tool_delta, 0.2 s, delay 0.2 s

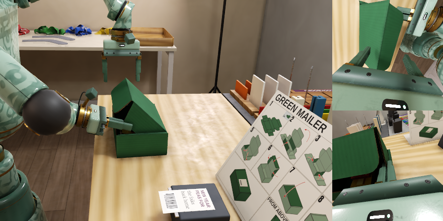R -98 436 903, 94 28 19, 20 -1 -98, 2. L -130 319 1017, 2 100 -9, -98 0 -20, 92. Base. Camera 542, 2 39 92, 100 -4 0

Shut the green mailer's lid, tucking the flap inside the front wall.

R500500500500501500498 L498499541 B500500500
